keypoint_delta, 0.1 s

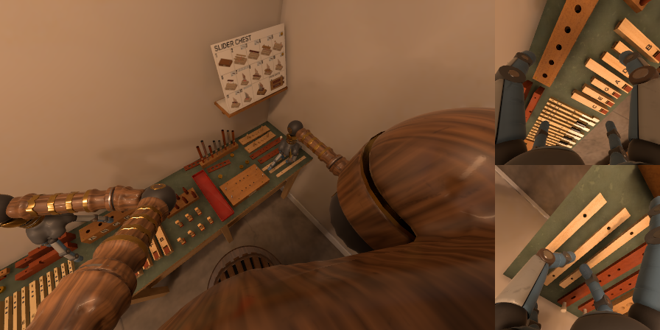R 256 908 653, 0 100 0, -62 0 79, 18, tips 0 -19 179, 145 0 158, 0 19 179, -145 0 158. L -703 735 152, 0 100 0, 91 0 42, 195, tips 0 110 179, 110 0 179, 0 -110 179, -110 0 179. Base. Head -25 56. Camera 1716, 0 83 55, 100 0 0

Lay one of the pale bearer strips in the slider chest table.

R499511499501500499501500499t500500500i500500500m500500500r500500500 L500500500 B500500500 E501500
